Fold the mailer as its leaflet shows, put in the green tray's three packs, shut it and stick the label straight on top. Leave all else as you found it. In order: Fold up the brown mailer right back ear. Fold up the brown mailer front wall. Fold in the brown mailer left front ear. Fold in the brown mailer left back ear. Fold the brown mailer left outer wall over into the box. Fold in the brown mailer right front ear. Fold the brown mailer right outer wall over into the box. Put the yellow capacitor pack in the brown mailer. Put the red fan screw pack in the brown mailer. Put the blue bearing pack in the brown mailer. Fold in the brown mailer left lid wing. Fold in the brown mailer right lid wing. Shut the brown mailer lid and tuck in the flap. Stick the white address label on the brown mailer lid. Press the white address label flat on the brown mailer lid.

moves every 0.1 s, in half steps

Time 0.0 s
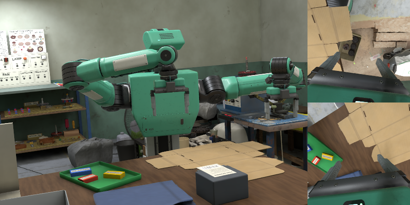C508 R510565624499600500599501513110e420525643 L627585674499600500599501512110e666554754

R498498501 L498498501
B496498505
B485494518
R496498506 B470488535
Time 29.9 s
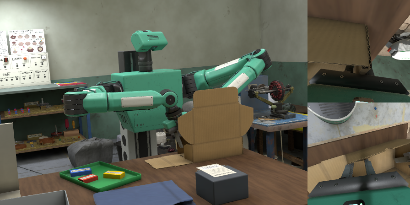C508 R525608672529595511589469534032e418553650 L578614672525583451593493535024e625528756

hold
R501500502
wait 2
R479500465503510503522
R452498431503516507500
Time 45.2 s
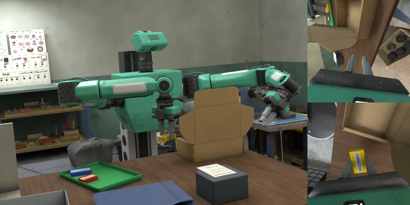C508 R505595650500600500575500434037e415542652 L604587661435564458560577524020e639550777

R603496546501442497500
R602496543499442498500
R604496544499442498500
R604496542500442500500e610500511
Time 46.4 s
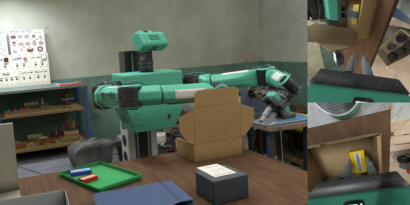C508 R562609673500600500593500537037e470552659 L604587661435564458560577524020e639549777

R496552502
R498524501
hold
hold
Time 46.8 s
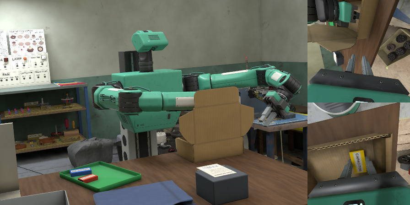C508 R562617673500600500593500537037e471556658 L604587661435564458560577524020e639549777

R496498502
R496498502500500500514
hold
hold
hold
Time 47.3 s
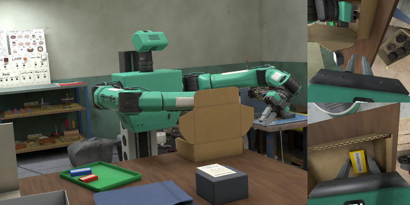C508 R562617673500600500593500537051e471556658 L604587661435564458560577524020e639549777

R498490501
R498452501
R496410500
R478392494500504500500
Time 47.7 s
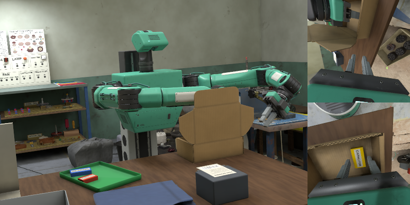C508 R562608672500600500593500537051e470551659 L604587661435564458560577524020e639549777

R455404484500510500500
R426438472502518499500
R403474464502524499500
R393494460500526500500
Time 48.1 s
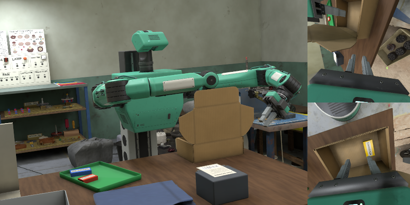C508 R548594667500600500597500526051e456544654 L604587661435564458560577524020e639549777

R390498459500526500500e398496479
R391500460501526502500
R391500460501528502500
R392502458500528500500
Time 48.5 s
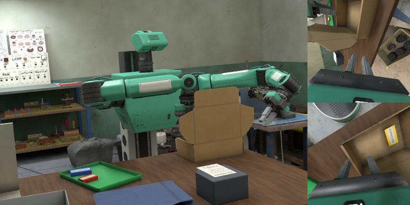C508 R526594659500600500600500506051e433544651 L604587661435563458560577524020e639550777

R393502455500526500500
R395504454501526502500
R396506452501526502500e408506512
R398510447500528500500e405506517
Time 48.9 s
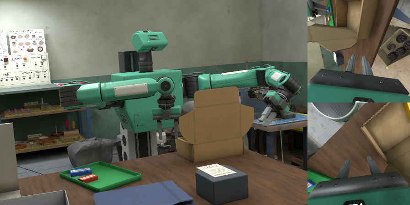C508 R504595649500600500599500487051e411546652 L604587661435564458560577524020e639550777

R400510441500528500500
R403512438500526500500
R404514435499526503500
R404516435499526503500
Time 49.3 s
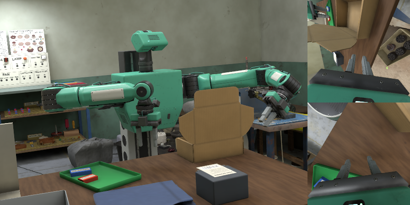C508 R486598638501600500595499470051e393549657 L604587661435564458560577524020e639550777

R407514436500526500500
R407514436500526500500e445512525
R407514436498526501500e453508523
R407514436498526501500e456506524
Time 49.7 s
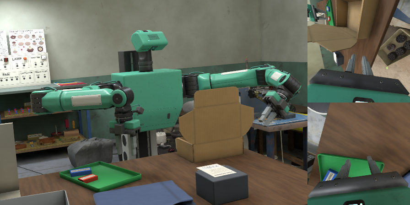C508 R464602622500600500587500450051e380551662 L604587661435564458560577524020e639549777

R407514436500528500500
R405514437500528500500
R405514437498526501500
R407514436498526501500
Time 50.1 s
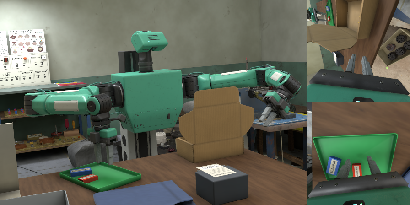C508 R445605609501600500575500434051e372554667 L604587661435564458560577524020e639550777

R413512441498524501500
R444508464500516500500
R478502489
hold
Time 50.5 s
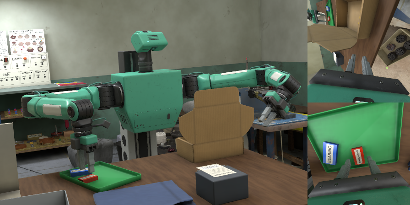C508 R432607600501600501567500425051e369555669 L604587661435564458560576524020e639550777

hold
hold
hold
R503496501
hold
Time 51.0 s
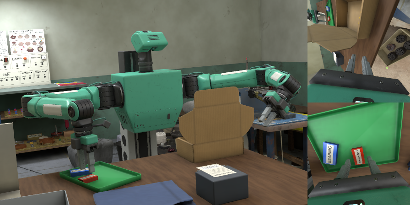C508 R433607600501600500567500426051e369555669 L604587661435564458560577524020e639550777

hold
hold
R499512503500498500500
R498528505500496500500
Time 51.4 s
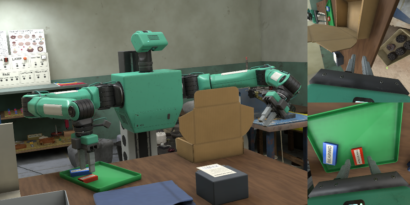C508 R433608600501600500567500426051e370555669 L604587661435564458560577524020e639550777

R498542505e505504496
R499544503e505506496
R501528502498500501500
hold
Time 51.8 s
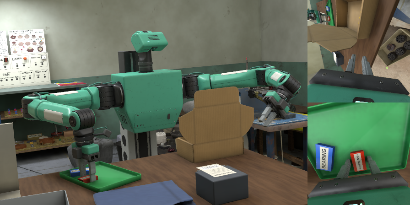C508 R433616601500600500568500427051e369557669 L604587661435564458560577524020e639550777

hold
hold
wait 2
R498498501
hold
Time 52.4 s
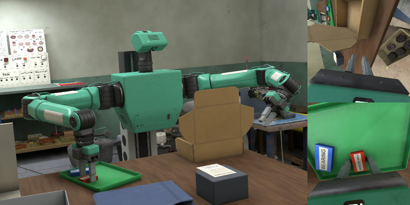C508 R432616600500600500568500427051e369557669 L604587661435564458560577524020e639550777

R498498501
hold
hold
R501498502500500500497
R501498502500500500496
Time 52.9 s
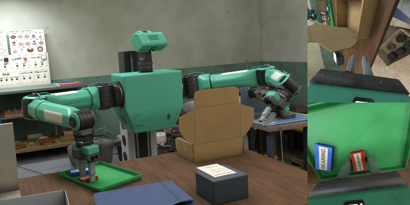C508 R432616600500600500568500427048e369557669 L604587661435564458560577524020e639550777

R501496502500500500497
hold
R499498503500500500497
hold
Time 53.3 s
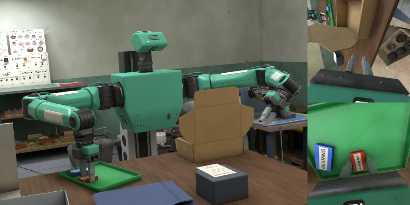C508 R432616600500600500568500427042e369557669 L604587661435564458560577524020e639550777

R499498503500500500497
hold
R500498500500500500497
hold
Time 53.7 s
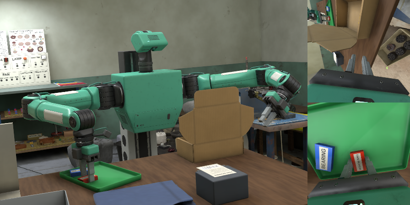C508 R432616600500600500568500427037e369557669 L604587661435564458560577524020e639550777

R501498502500500500497
hold
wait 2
R507460506500498500500
R519426514500494500500
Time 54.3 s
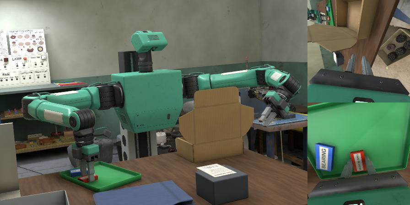C508 R433614601500600500568500427036e370556669 L604587661435564458560576524020e639550777

R549426534500484500500
R576454553500476500500
R595472563500472500500
R597476564500470500500e540484475
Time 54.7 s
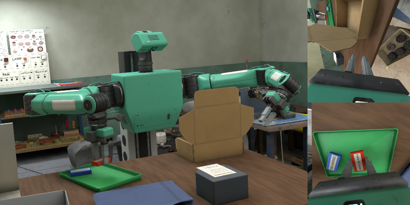C508 R447603610500600500579500438036e373553667 L604587661435564458560577524020e639550777

R596478565500470500500
R596478566500470500500
R598480566502470499500
R598480566502470499500
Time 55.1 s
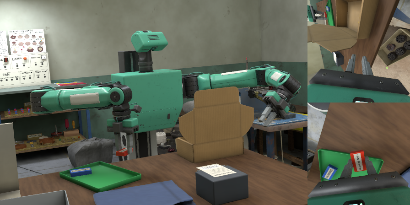C508 R467599623500600500590500457036e383550661 L604587661435564458560577524020e639550777

R597480564499470498500e566486471
R597482564499470498500e575480472
R599484563500470500500
R600486560502470499500
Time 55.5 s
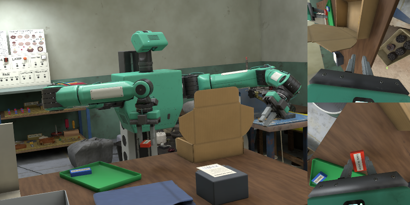C508 R488595636500600500598500478036e397546655 L604587661435564458560577524020e639550777

R601490558502470499500
R603494555499470498500
R604496554499470498500
R603496555500470500500e604492490
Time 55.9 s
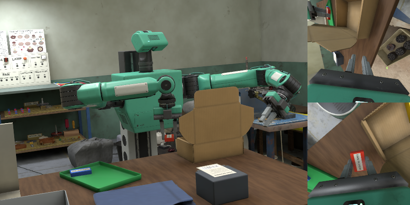C508 R510594648500600500600500500036e417545651 L604587661435564458560577524020e639550777

R603496555500470500500e604490496
R602496553499470498500e607494502
R602498553501470497500e606502506
R599502552501470497500e607500513
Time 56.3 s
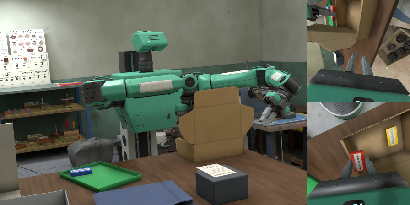C508 R532594659500600500598500522036e440544651 L604587661435564458560577524020e639550777

R589524548499474498500e597512514
R572550540499478498500
R542578524500488500500
R515590509
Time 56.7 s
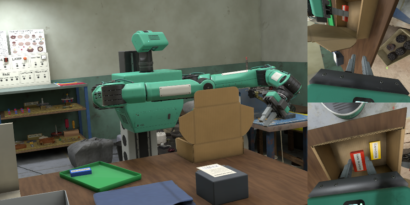C508 R548604667499600500593500537036e456548654 L604587661435564458560577524020e639550777

R499578503499498498500
R496556502
R498526501
hold
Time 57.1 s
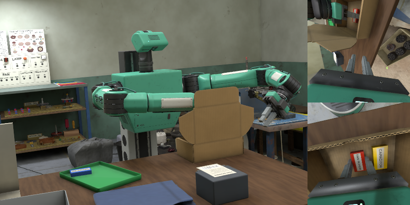C508 R548617667500600500593500538036e456555653 L604587661435564458560577524020e639550777

hold
hold
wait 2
R496498500
hold
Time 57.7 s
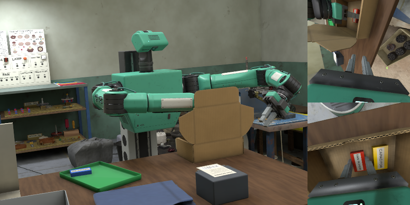C508 R548616667500600500593500538036e456555653 L604587661435564458560577524020e639550777

R496498500
hold
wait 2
R498498501500500500515
hold
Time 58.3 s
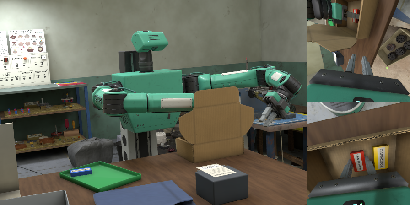C508 R548617667500600500593500538045e456555653 L604587661435564458560577524020e639550777

hold
hold
R498474501
R498430501
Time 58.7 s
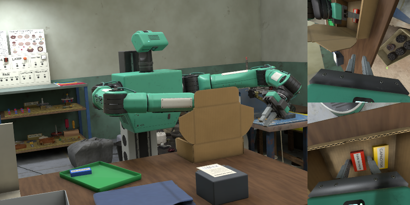C508 R548615667500600500593500538051e456555653 L604587661435564458560577524020e639550777

R488400498500504500500
R471398492500510500500
R446422483500520500500
R418456473500530500500
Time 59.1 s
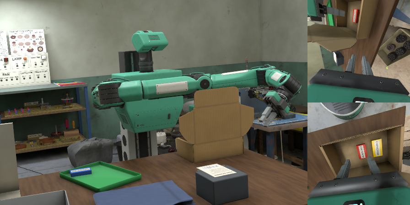C508 R543596665500600500595500531051e450545653 L604587661435563458560577524020e639550777

R399482466500536500500
R394496463502538499500e399500490
R394502463503540501500e399498496
R395504465501540502500
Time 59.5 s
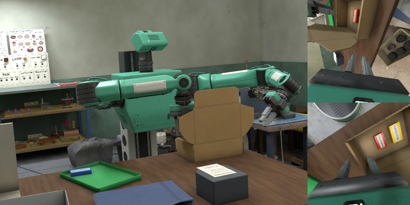C508 R524594658501600500600499507051e428544651 L604587661435564458560577524020e639550777

R395506465498538501500
R392506464500538500500
R392508464501540502500
R395510465501540502500
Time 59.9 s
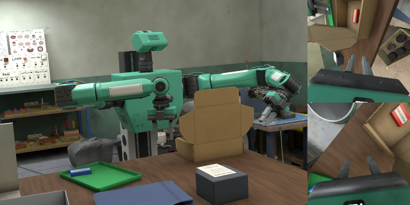C508 R499596650500600500597500475051e406546653 L604587661435564458560577524020e639550777

R397512464500538500500e409510526
R397514464500538500500e407512532
R394512463500538500500e413512536
R395512465501540502500e418514538
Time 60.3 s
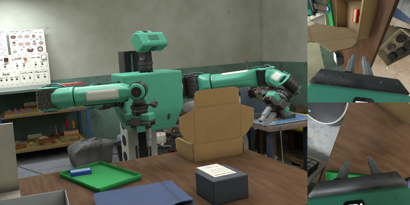C508 R478599642501600500586500449051e386548660 L604587661435564458560577524020e639550777

R395512465501540502500e422514541
R397514464498538501500
R395514465498538501500
R395512465500538500500
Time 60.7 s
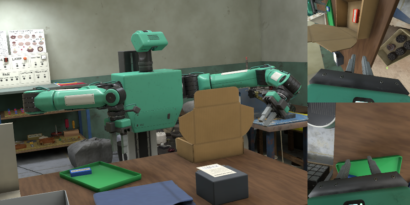C508 R456602634500600500568500426051e369552669 L604587661435564458560577524020e639549777

R397512464500540500500
R397512464501540502500
R397512464501538502500
R398512466498538501500
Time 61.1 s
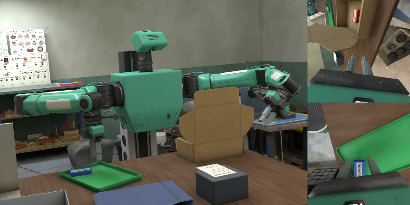C508 R434605626500600501544500410051e358555679 L604587661435564458560577524020e639549777

R418510475498530501500
R459504489
R492500497500504500500
hold
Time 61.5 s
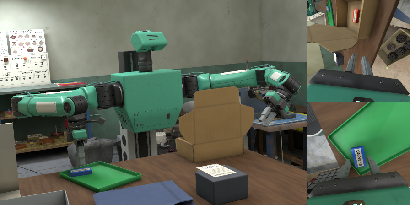C508 R423606623501600500531500405051e353557684 L604587661435564458560576524020e639549777

hold
hold
hold
R502496504
hold
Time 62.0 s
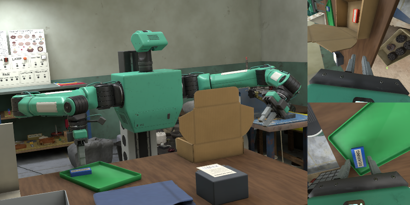C508 R424606623501600500531500405051e353556684 L604587661435564458560576524020e639549777

R502498504
hold
hold
R501512502
R501526502
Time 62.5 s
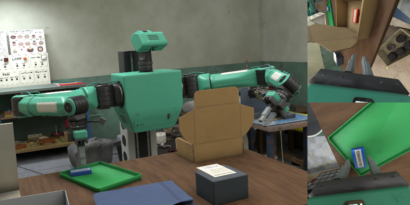C508 R424607623501600500531500405051e353557684 L604587661435564458560577524020e639549777

R501532502e505500496
R501530502e505496496
R501526502e503498497
R500524504e503504497
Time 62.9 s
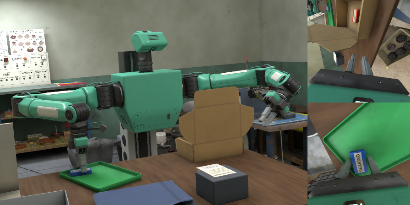C508 R424614623501600500531500405051e353557684 L604587661435564458560577524020e639550777

R499514503e501508497
Re503506497
R501498502
hold
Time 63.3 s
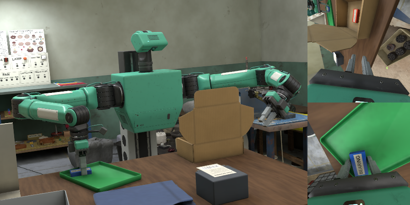C508 R424616623501600500531500405051e353558684 L604587661435564458560577524020e639550777

R501498502500500500497
hold
R499498503498500501497
hold
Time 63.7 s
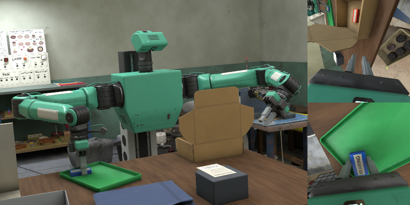C508 R424616623500600500531500405046e353558684 L604587661435564458560577524020e639550777

R501498502500500500497
hold
R501498502500500500497
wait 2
R499498503500500500496
R499498503500500500508
hold
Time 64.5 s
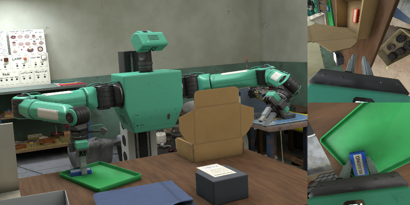C508 R424616623500600500531500405043e353558684 L604587661435564458560577524020e639550777

hold
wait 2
R506460504500496500500
R518428508500492500500
R553432519500478500500
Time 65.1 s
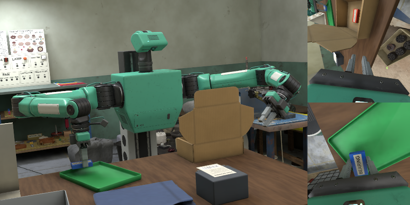C508 R427607624501600500535499406043e354557684 L604587661435564458560576524020e639550777

R585458532501464502500e543478457
R604474537500456500500
R607480540500456500500
R606484543500456500500
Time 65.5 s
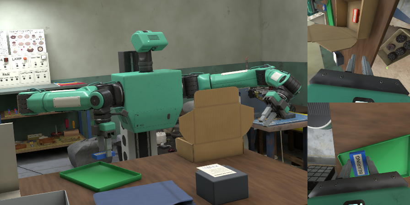C508 R445603631500600500559500419043e363553674 L604587661435564458560577524020e639550777

R606484543500454500500
R605484541499454498500e572486449
R605484541499454498500e577484451
R603484540500456500500e587480454
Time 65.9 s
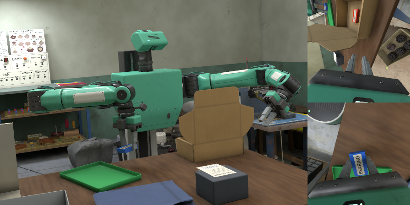C508 R470600640500600500585500447043e378550664 L604587661435564458560576524020e639549777

R605484541500454500500e594482455
R605482541501456497500
R605482541501456497500
R605486541500454500500
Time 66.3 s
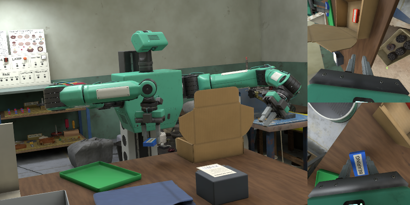C508 R493597648500600500597500477043e397547655 L604587661435564458560577524020e639550777

R605486541500454500500
R605486541499454498500e605486481
R603486540499454498500
R603490540499456498500
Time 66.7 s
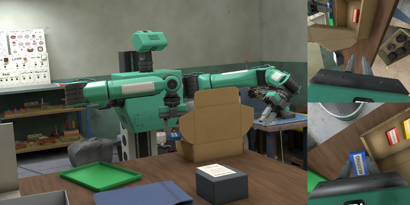C508 R515594657500600500599500511043e420544651 L604587661435564458560577524020e639550777

R601500541499456498500
R588524535499462498500
R570552528500470500500
R539578516500482500500
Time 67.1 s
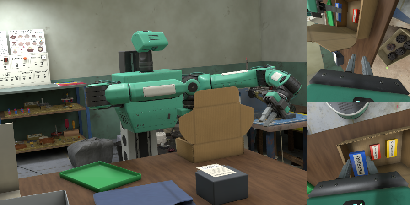C508 R533602663499600500593501536043e440547651 L604587661435564458560577524020e639550777

R513590505
R498576501e501536497
R494552500
R496522502
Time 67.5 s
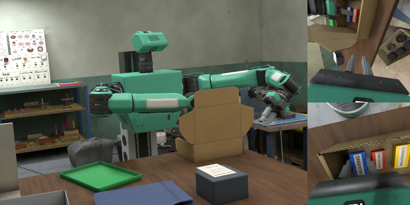C508 R534615663500600500593500537043e442554650 L604587661435564458560577524020e639550777

hold
R498498501
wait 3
R496498500
R495500498
